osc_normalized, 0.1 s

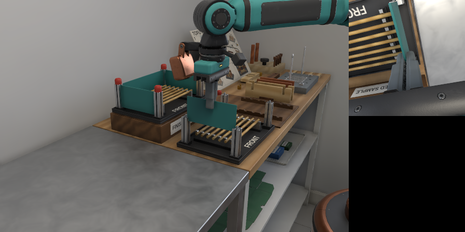R 408 644 152, 0 0 -100, -19 98 0, 2. Base. Camera -117 1295 439, 67 -65 -36, -70 -71 -1

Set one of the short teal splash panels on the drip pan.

[0.000, 0.000, -0.071, 0.000, 0.000, 0.000, 1.00, 0.000, 0.000, 0.000]
